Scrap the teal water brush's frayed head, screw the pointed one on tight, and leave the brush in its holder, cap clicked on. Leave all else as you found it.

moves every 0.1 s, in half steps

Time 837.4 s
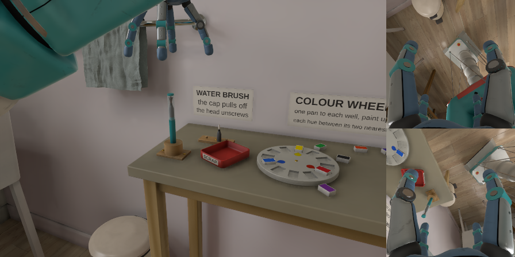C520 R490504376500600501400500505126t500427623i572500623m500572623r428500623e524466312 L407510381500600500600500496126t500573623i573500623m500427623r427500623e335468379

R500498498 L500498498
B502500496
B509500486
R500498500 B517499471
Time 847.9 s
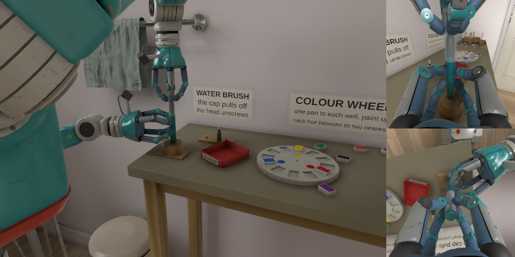C520 R486536421500600500484500599010t500489622i512500622m500512622r488500622e505454357 L484559420600499495496429430018t500515622i516500622m500484622r484500622e361576420

R500462502 L498518500t500483490
R500474498
R500482498
Lt500485492i477500486m500523486r523500486
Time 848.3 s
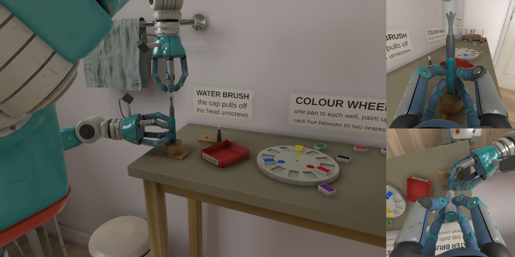C520 R486530421500600500484500599010t500489621i512500622m500512622r488500622e505452356 L484560420600500495496429430018t500515622i516500622m500484622r484500622e360577420

R498496498 Lt500489495i481500490m500519490r519500490
hold
Lt500488494
hold
hold
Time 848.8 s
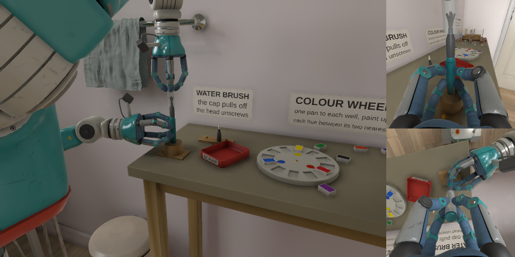C520 R486530421500600500484500599010t500489621i512500622m500512622r488500622e505452356 L484560420600500495496429430018t500515622i517500623m500483622r484500622e360577420

R500480498t500523483i465500470m500465470r535500470 Lt500494497i490500495m500510495r510500495
R500462498500502500500t500520486i468500475m500468475r532500475 Lt500501500i499500500m500501500r501500500
R498446498500512500500t500518488i471500478m500470478r529500478e487478487 Lt500502500i501500500m500498500r498500500
R500440496500522500500t500517489i472500480m500472480r528500480 Lt500502500i503500500m500497500r497500500
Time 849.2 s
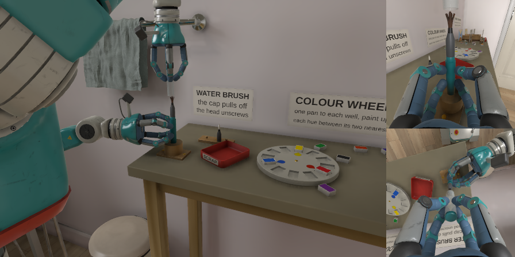C520 R486522421500600500489500599011t500488622i512500622m500512622r488500622e504450354 L484560420600500495496429430022t500518622i518500623m500482623r482500623e360577420

R509446482500530500500i474500481m500473481r526500481e501482472 Lt500503500i504500500m500496500r496500500
R522462467500534500500t500516490i475500482m500474482r525500483e520492461 Lt500504500m500496500r496500500
R530486453500534500500i475500483m500475483 L502498498i503500500
R534504448500536500500t500515491i476500484m500476484r524500484 L504496498i502500500m500498500r498500500
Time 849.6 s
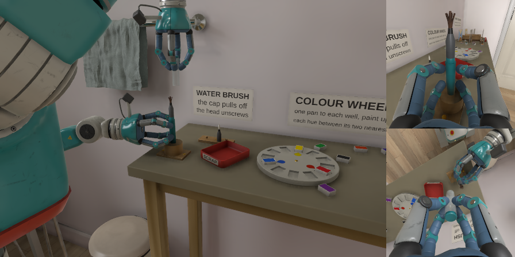C520 R491517414500600500515500599011t500488622i512500622m500512622r488500622e506447346 L485560420600500495496429430030t500521622i522500623m500478623r478500623e361577420

R535516446498536500500 Lt500502500i502500500r498500500
R532522447498534500500e534510454 Lm500499500
R530532451500534498500i477500485m500477485r523500485e534514460 Lt500502501
R526542457500536500500t500514491e526514467 Lm500499500
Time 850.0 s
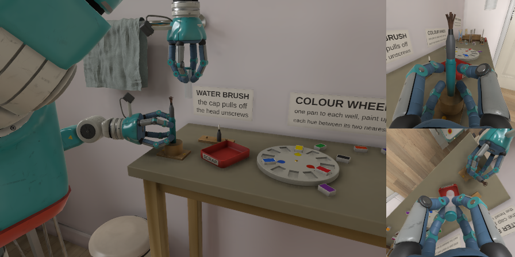C520 R498523403500600500540500591011t500488622i512500622m500512622r488500622e513448336 L485560420600500495496429430033t500523623i523500623m500477623r477500623e361576420

R520554467500536500500e527524481
R513564477500534500500e526528495
R507568488500534500500
R500568494500536500500e513524521
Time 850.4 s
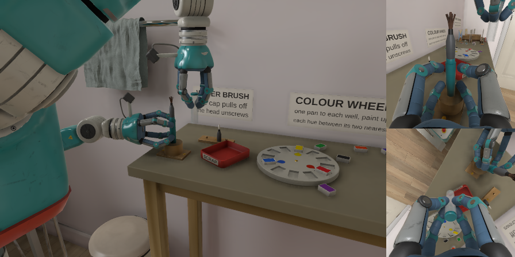C520 R501537399500600500563500578011t500487622i512500622m500512622r488500622e518453335 L485560420600500495496429430034t500524623i523500623m500476623r477500623e361576420

R498570498500536500500e515532525
R500568498500534500500e513532527
R500568498500534500500e515536527
R498564498500532500500e515536525
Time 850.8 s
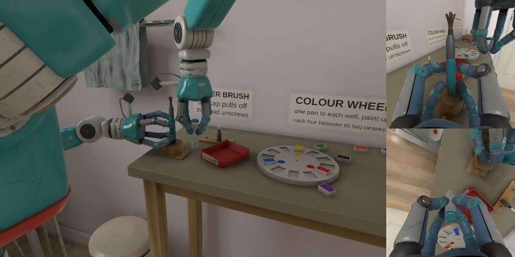C520 R501553399500600500581500559011t500487622i512500622m500512622r488500622e521460340 L485560420600500495496429430034t500524623i523500623m500476623r477500623e361576420

R498556498500526500500
R498546498500518500500
R498534500
R500528498e508522510
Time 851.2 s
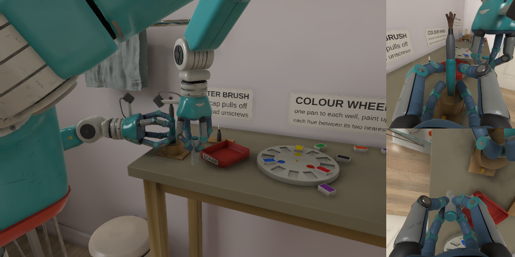C520 R501563399500600500587500550011t500487622i512500622m500512622r488500622e522465345 L485560420600500495496429430034t500524623i523500623m500476623r477500623e361576420

R500520498e510524504
R500512498e510520500
R498504500e506510500
Re502504500
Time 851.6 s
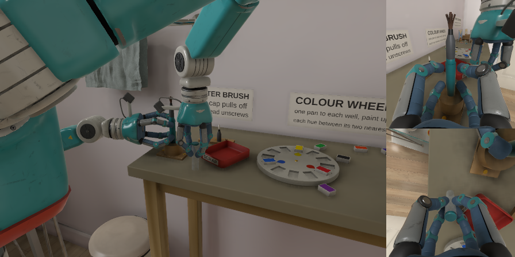C520 R501566399500600500587500550011t500487622i512500622m500512622r488500622e524469345 L485560420600500495496429430034t500524623i523500623m500476623r477500623e361576420

R498498498500502500500
R500498498
hold
hold
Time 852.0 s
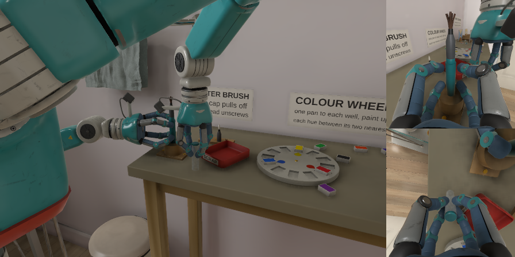C520 R501566399500600500587500549011t500487622i512500622m500512622r488500622e524469345 L485560420600500495496429430034t500524623i523500623m500476623r477500623e361577420

R498502498
R498506498
R500496498
hold
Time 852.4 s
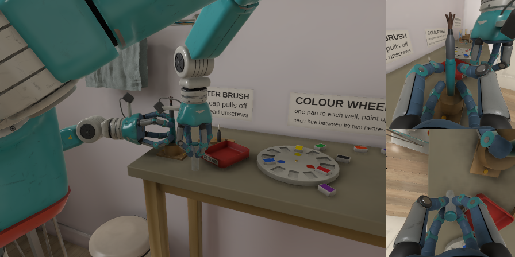C520 R501566399500600500587500549011t500487622i512500622m500512622r488500622e524469345 L485560420600500495496429430034t500524623i523500623m500476623r477500623e361577420

R500498500
hold
hold
hold
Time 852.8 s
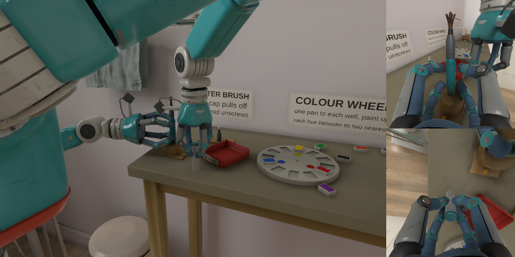C520 R501566399500600500587500549011t500487622i512500622m500512622r488500622e524469345 L485560420600500495496429430034t500524623i523500623m500476623r477500623e361577420

Rt500512493i480499488m500480488r520499488 Lt500497500i498500500m500502500r502500500
R498494498t500505498i491500496m500491496r509500496 Lt500495500i495500500m500504500r504500500
R498492498t500499500i501500500m500501500r499500500 Lt500495500m500504500
R498488500t500498500i502500500m500502500r498500500 Lt500495500i495500500m500504500r504500500
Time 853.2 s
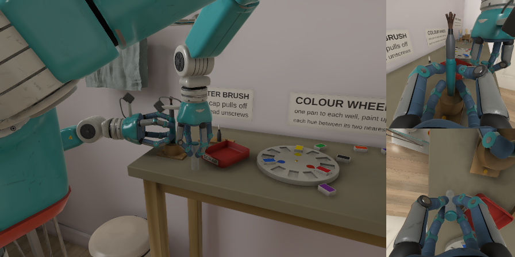C520 R501565399500600500587500549014t500486622i514500623m500514623r486500623e524469345 L485560420600500495496429430027t500520624i520500623m500479623r480500623e361577420

R500476500t500497499i503500499m500503499r497500499 Lt500498500i499500500m500505500r504500500
R500462498t500496499i503500499m500503499r497500499 Lt500500499m500501500r505500500
R500450498502506498500t500494501i507500500m500507500r493500500 Lt500494497i492500496m500506497r506500497
R498444498500514498500 Lt500486493i480500490m500517491r516500491
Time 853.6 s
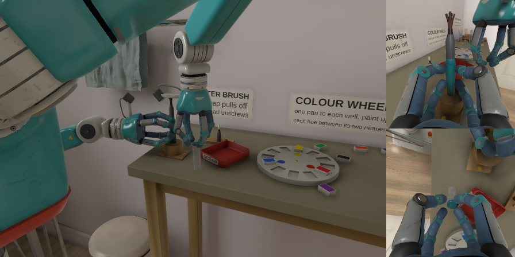C520 R501557399500600501589499546024t500481622i518500622m500518623r481500622e524466342 L485560420600500495496429430024t500518623i519500623m500481623r482500623e361577420

R498440500500526500500 Lt500480489i472500483m500526484r525500484
R500442500500534500500t500498500 Lt500480489i472500483m500527484r526500484
R500440500500536500500t500499500e485468483
R500438500500536500500i501500500m500501500 Lm500525485
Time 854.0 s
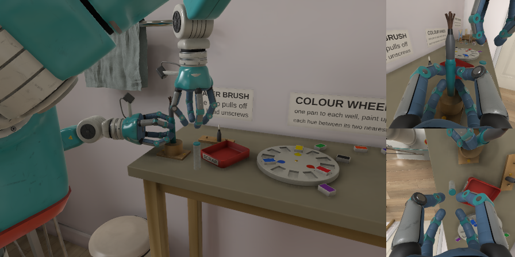C520 R501544399500600501597500523030t500478623i521500623m500522623r478500623e522460337 L485560420600500495496429430020t500516622i517500622m500483622r483500622e361577420

R496440504500536500500
R494442508500536500500
R487446517500538500500
R481452525500538498500
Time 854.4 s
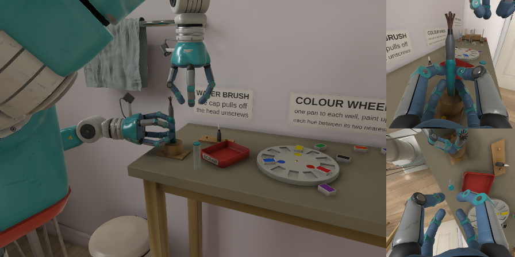C520 R499533402500600501600500495030t500478623i522500623m500522623r478500623e518454335 L485560420600500495496429430020t500516622i517500622m500483622r483500622e361577420

R476464533500536498500
R472474541500536500500
R470486545500536500500e466486546
R468494545500536500500e464488548
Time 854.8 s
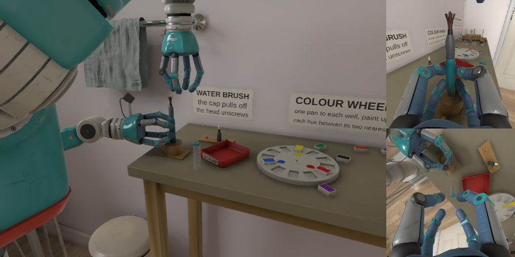C520 R493528411501600501595500468030t500478623i522500623m500522623r478500623e512451343 L485560420600500495496429430020t500516622i517500622m500483622r483500622e361577420

R468498545500536500500e466494548
R468502545500536500500
R472516539500536500500
R479532529500536500500
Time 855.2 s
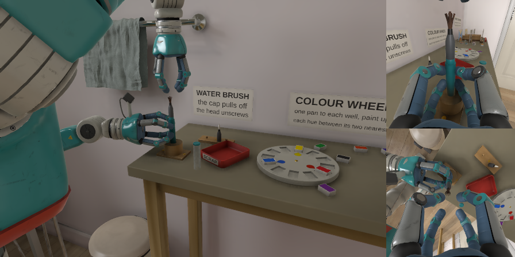C520 R486531420500600500582500443030t500478623i522500623m500522623r478500623e505450354 L485560420600500495496429430020t500516622i517500622m500483622r483500622e361576420

R489542516500536500500
R496544504502534500500
R498546498502530500500
R498542498500524500500
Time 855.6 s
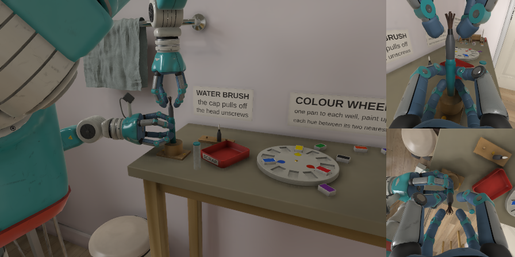C520 R486541421500600500566500425030t500478623i522500623m500522623r478500623e503453359 L485560420600500495496429430020t500516622i517500622m500483622r483500622e361576420

R500532498500518500500e491506516
R500522498500514500500
hold
hold
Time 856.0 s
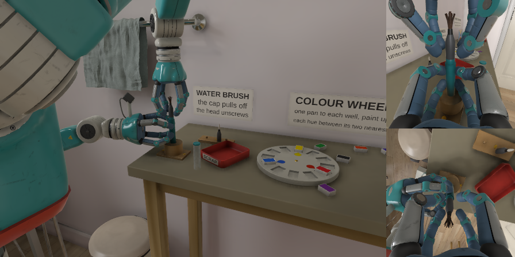C520 R486546421500600500560500420030t500478623i522500623m500522623r478500623e501454361 L485560420600500495496429430020t500516622i517500622m500483622r483500622e361576420

R498498500
hold
Rt500503500i496500500m500496500r504500500
R498496500t500504500m500495500
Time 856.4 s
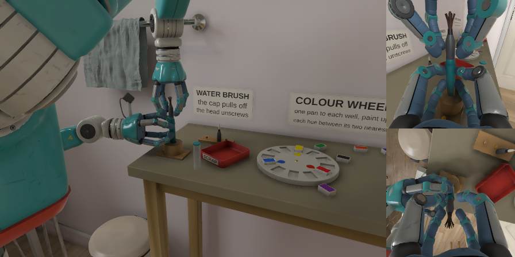C520 R485546421500600500560500420028t500480623i521500623m500521623r480500623e501454362 L485560420600500495496429430020t500516622i517500622m500483622r483500622e361576420

R496496500t500504500i496500500r504500500
Rt500504500i495500500m500495500r505500500
R498498500t500504500m500495500r505500500
Rt500504500i495500500m500495500r505500500
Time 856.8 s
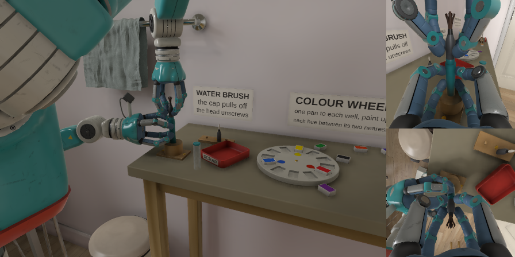C520 R485546422500600500560500420017t500485623i516500623m500515623r485500623e501454362 L485560420600500495496429430020t500516622i517500622m500483622r483500622e361576420

Rt500504500i495500500m500495500r505500500
Rt500504500i495500500m500495500r505500500
Rt500504500i495500500m500499500r505500500
Rt500504501i495500500r501500500 Lt500482490m501525484
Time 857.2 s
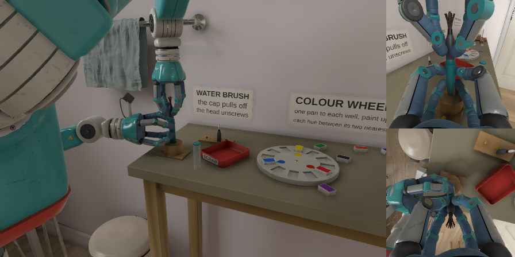C520 R485546422500600500560500420011t500489623i512500624m500513624r488500624e501454362 L485560420600500495496429430020t500516622i517500622m500483622r483500622e361576420

Rt500502499i495500498m500493497r506500497 Lm501525484
Rt500509494i485500491m500482490r516500490 Li473501483m501525484
Rt500512492i481500487m500478487r521500487 Li473501483m501525484
Rt500511493i482500488m500480488r520500488 Li473501483m501525484r525501484
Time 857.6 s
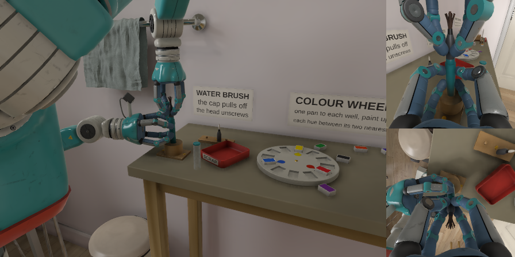C520 R485546422500600500560500420008t500490622i510500623m500512623r489500623e501454362 L485560420600500495496429430020t500516622i517500622m500483622r483500622e361576420

Rr519500489 Lm501525485
Li473501483m501525484r525501484
R500496498502490500500 Li473501483m501525484r525501484
R498496498502472500500 Li473501483m501525484r525501484
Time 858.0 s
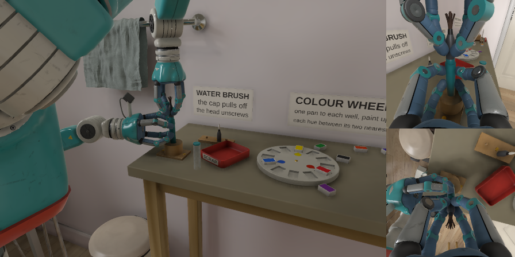C520 R485546422500600501564500423008t500490622i510500623m500512623r489500623e501454362 L485560420600500495496429430020t500516622i517500622m500483622r483500622e361576420

R498496498500438500500 Lm501525485
R498496500500408500500 Lm502525485r525501485
R500496500500394500500t500511493i482501488m500479487r520501487e524522495 Li474501484m502525485r525501484
R498496498500390500500t500513492i479501487m500477486r522501486 Li474501484m502524485r525501484
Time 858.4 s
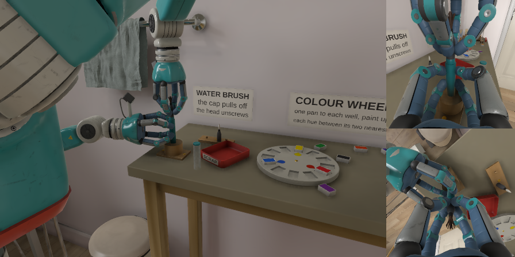C520 R485546421500600500598500481008t500490622i510500623m500512623r489500623e506459361 L485560420600500495497429430020t500517623i517500622m500483622r483500622e361577419

R498496498500390500500t500514490i477501484m500475483r524501483 Li474501484m502524485r525501484
R500496498502390500500t500510494i483501490m499481489r519501489e522524497 Li474501484m502524485r525501484
R500496498500390500500i483501490r519501489 Li474501484m502524485r525501484
R498496498500390500500i483501490m499481489r519501489 Li474501484m502524485r525501484
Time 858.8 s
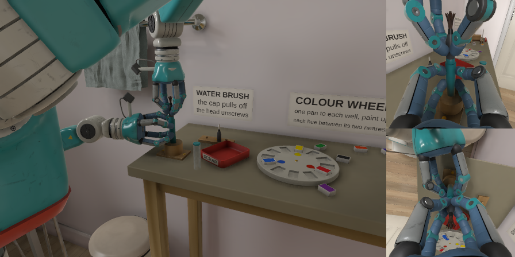C520 R485546421501600500581499559008t500490622i510500623m500512623r489500623e511464360 L485560420600500495496429430020t500517623i517500622m500483622r483500622e361577419

R498496500500392502500i483501489e518522497 Li474501484m502524485r525501484
R500498500500390502500 Li474501484m502524485r525501483
R498496500500390500500 Li474501484m502524485r525501483
R498496498500390500500e512520499 Li474501484m502524485r525501483
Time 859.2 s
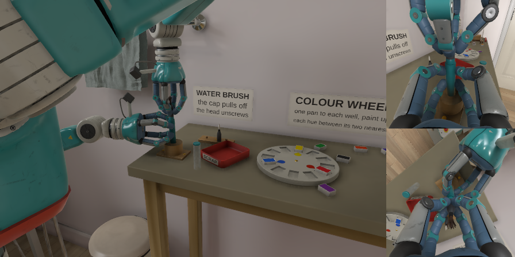C520 R485546421500600500512500599008t500490622i510500623m500511623r489500623e515469359 L485560420600500495496429430020t500517623i517500622m500483622r483500622e361576420

R500496498500392500500t500512493i481501488m499478487r521501487 Li474501484m502524485r525501484
R498496500500390500500t500510494i483501489m499481488r519501488e510518498 Li474501484m502524485r525501484
R500496500500390500500i483501489m499481488r519501488 Li474501484m502524485r525501484
R500496500500390500500i483501489m499481488r519501488e510518498 Li474501484m502524485r525501484
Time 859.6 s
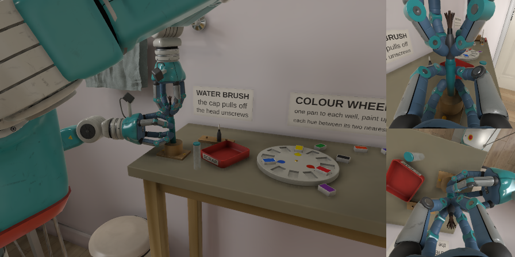C520 R485546421501600500436500577008t500490622i510500623m500511623r489500623e518473359 L485560420600500495496429430020t500517623i517500622m500483622r483500622e361577420

R500496500500390502500t500512493i480501487m499479487r521501487 Li474501484m502524485r525501484
R498496498500390502500t500510494i483501489m499481489r519501489e508516500 Li474502484m502524485r525502484
R498496500500392500500i483501489m499481489r519501489 Li474502484m502524485r525502484
R498496500500390500500i483501489m499481489r519501489 Li474502485m502524485r525502484
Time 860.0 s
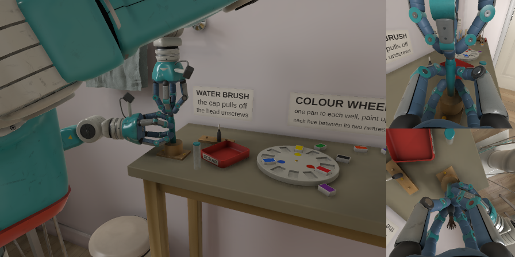C520 R485546421500600500400500505008t500490622i510500623m500511623r489500623e520477359 L485560420600500495496429430020t500517623i517500622m500483622r483500622e361576420

R500498500500390500500i483501489m499481489r519501489e506514498 Li474502485m502524485r525502484
R500498500500392500500i483501489m499481489r519501489 Li474502485m502524485r525502484
R498496500500392500500i483501489m499481488r519501488 Li474502484m502524485r525502484
R498496500500390500500i483501489m499481488r519501488e504512500 Li474502484m502524485r525502484
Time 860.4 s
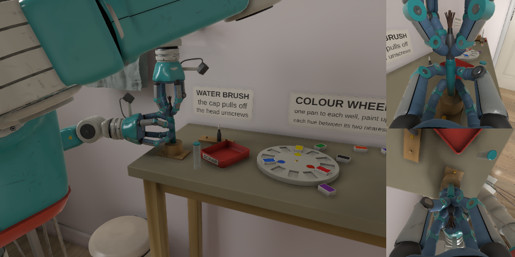C520 R485546421501600500428500431008t500490622i510500623m500512623r489500623e521481359 L485560420600500495496429430020t500517623i517500622m500483622r483500622e361577420

R498496500500390500500i483501489m499481488r519501488 Li474502484m502524485r525502484
R498496500500392500500i483501490m499481489r519501489 Li474502484m502524485r525502484
R498496500500390500500i483501490m499481489r518501489e504512500 Li474502484m502524485r525502484
R498496500500398502500i483501490m499481489r519501489 Li474502484m502524485r525502484
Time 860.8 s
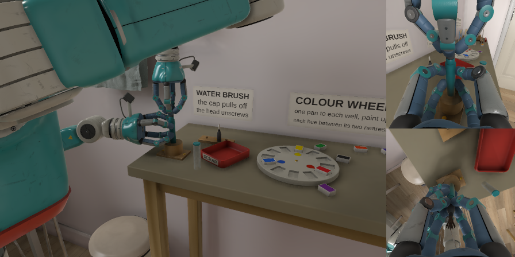C520 R485546422501600500501500400008t500490622i510500623m500512623r489500623e522484359 L485560420600500495496429430020t500517623i517500622m500483622r483500622e361577420

R498496498500436500500i483501489m499481488r519501488 Li474502484m502524485r525502484
R500498498502476500500t500511494i481501489m499479488r520501488 Li474502484m502524485r525502484
Rt500510494i483502489m499481488r519502488 Lt500481489i474502485m502524486r525502484
Ri483502489m499481488r519502488 Li474502485m502524486r525502484
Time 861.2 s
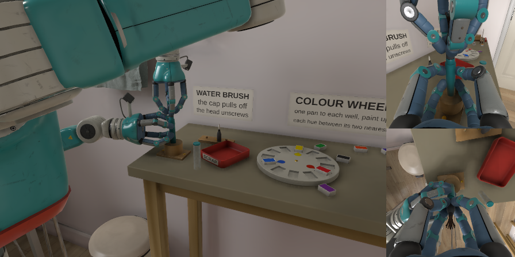C520 R485546422500600501520500402008t500490622i510500623m500512623r489500623e522485359 L485560420600500495496429430020t500517623i517500622m500483622r483500622e361576420

R498496500500502500500t500507496i487501492m499485492r514501492 Li474502485m502524486r525502484
R498496500500508500500t500503499i495500498m500495498r505500498 Li474502485m502524485r525502484
R498496500500518500500t500499500i501500500m500501500r499500500 Li474502485m502524485r525502484
R498496498500552500500t500498500i502500500m500502500r498500500e496488500 Li474502484m502524485r525502484
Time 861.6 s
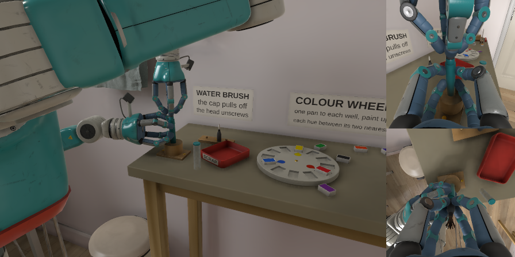C520 R485546422500600500509500400011t500489623i512500623m500513624r488500624e522485359 L485560420600500495496429430020t500516622i517500622m500483622r484500622e361576420

R498496498500588500500t500497500i503500500m500503500r497500500 Li474502484m502524485r525502484
R498496498500606498500t500497500 Li474502484m502524485r525502484
R500498498500606498500i502500500r498500500e494484502 Li474502484m502524485r525502484
R498498498500608500500 Li474502484m502524485r525502484
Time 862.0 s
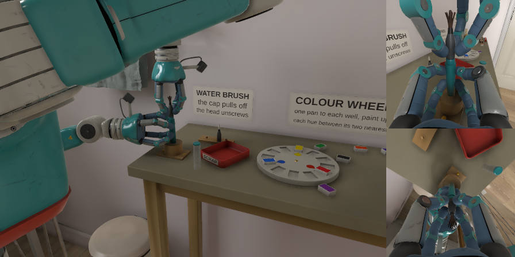C520 R485545422501600500437501422016t500486622i514500623m500516624r485500623e521481359 L485560420600500495496429430020t500516622i517500622m500483622r484500622e361577420

R498496498500608500500 Li474502484m502524485r525502484
R500498498500608500500e494484500 Li474502484m502524485r525502484
R500498498500608500500i501500500r499500500 Li474502484m502524485r525502484
R498496498500608500500 Li474502484m502524485r525502484
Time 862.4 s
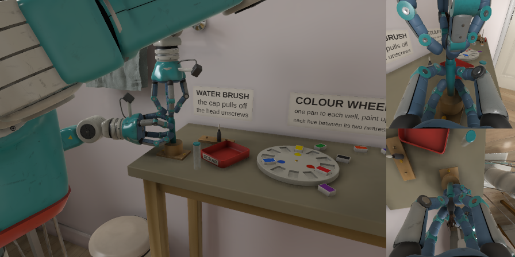C520 R485545421500600500400500492017t500486622i515500623m500516624r485500623e520478359 L485560420600500495496429430020t500516622i517500622m500483622r484500622e361576420

R498496498500608500500t500499501e492484502 Li474503484m502524485r525502484
R500498498498608500500i501500500 Li474503484m502524485r525502484
R500498500498608500500t500499500m500501499e490480502 Li474503484m502524485r525502484
R500498498500608498500t500499500 Li474503484m502524485r525503484
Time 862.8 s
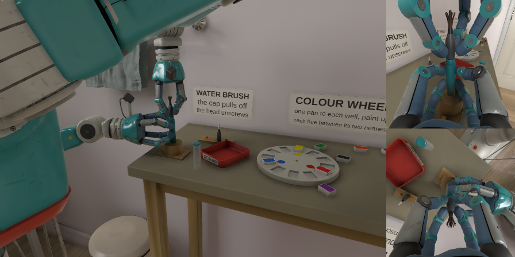C520 R485545422500600499426500567018t500485623i516500623m500516623r484500623e518475359 L485560420600500495496429430020t500516622i517500622m500483622r484500622e361577420

R498496498500606498500 Li474503484m502524485r525503484
R498498498500608500500t500499500e490484502 Li474503484m502524485r525503484
R500498500500608500500 Li474503484m502524485r525503484
R498496498500608500500 Li474503484m502524485r525503484
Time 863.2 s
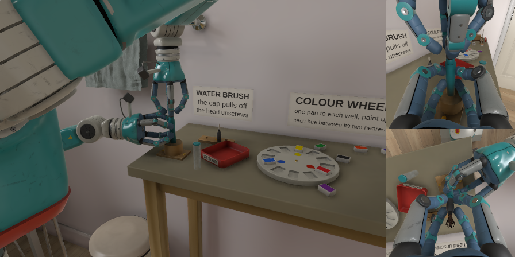C520 R485545422500600500497500600020t500484623i516500623m500517623r484500623e516471359 L485560420600500495496429430020t500516622i517500622m500483622r484500622e361577420

R498496498500608500500e486476501 Li474503484m502524485r525503484
R500498498500606500500 Li474503484m502524485r525503484
R498496500500608498500 Li474503484m502524485r525503484
R498498498500608498500e484480503 Li474503484m502524485r525503484
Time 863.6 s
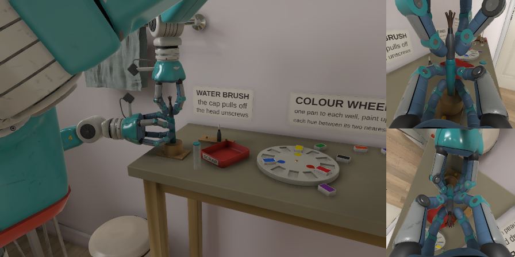C520 R485545421500600500570500571020t500484623i516500623m500517623r484500623e513466359 L485560420600500495496429430020t500516622i517500622m500483622r484500622e361576420

R500498498500608500500 Li474503484m502524485r525503484
R500496498500608500500e480474501 Li474503484m502524486r525503484
R500496498500608500500 Li474503484m502524486r525503484
R498496500500608500500 Li474503484m503524485r525503484
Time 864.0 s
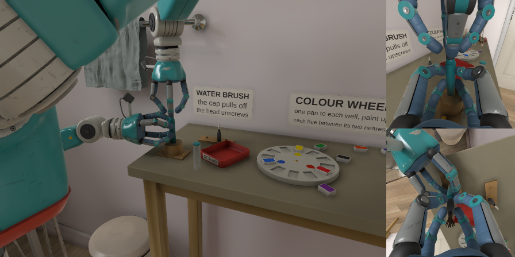C520 R485545421500600500600501498020t500484623i516500623m500517623r484500623e509461360 L485560420600500495496429430020t500516622i517500622m500483622r484500622e361577420

R498498498500608500500e472474507 Li474503484m503524485r525503484
R500498498500606498500 Li474503484m503524485r525503484
R498496498500600498500 Li474503484m503524485r525503484
R500496500500564500500 Li474503484m503524485r525503484
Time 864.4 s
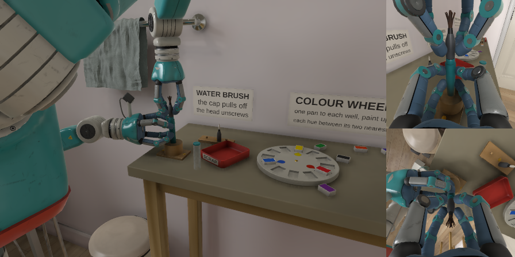C520 R485545421500600501572500431020t500484623i516500623m500517623r484500623e503456361 L485560420600500495496429430020t500516622i517500622m500483622r484500622e361576420

Li474503484m503524485r525503484
R500498498 Li474503484m503524485r525503484
Li474503484m503524485r525503484
Rt500504500i496500500m500497500r505500500 Li474503484m503524485r525503484
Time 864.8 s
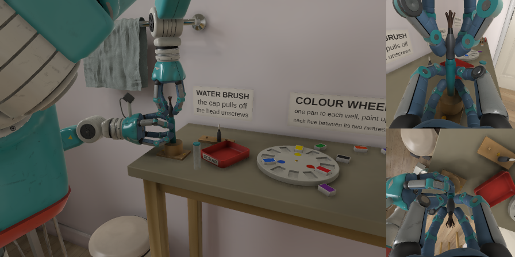C520 R485545421500600501570500428020t500484623i516500623m500517623r484500623e503455361 L485560420600500495496429430020t500516622i517500622m500483622r484500622e361576420

R498496500500496500500t500505500i495500500m500496500r506500500 Li474503484m503524485r525503484
R498496500500492500500t500505500i495500500m500496500 Li474503484m503524485r525503484
R500498498500486500500t500505500i495500500m500495500r506500499 Li474503484m503524485r525503484
R500498498500474500500t500505500i498500500m500499500r502500499 Li474503484m503524485r525503484
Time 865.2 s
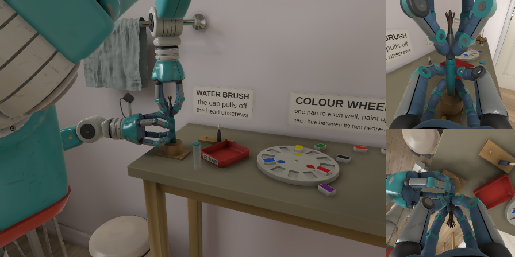C520 R485545421500600501576500435011t500489624i512500624m500513624r488500624e503456361 L485560420600500495496429430020t500516622i517500622m500483622r484500622e361576420

R500498498500442500500t500501499i497500498m500498499r504500498e512510499 Lt501480488i474503484m503524485r525503484
R498498500500410500500t500507496i487500493m500488494r513500493 Li474503484m503524485r525503484
R498498498500396500500t500513491i479500486m500479487r523500486 Li474503484m503524485r525503484
R500498498500394502500t500517489i474500482m500475483r527500481e526526495 Lt501481489i474503485m503524486r525503484
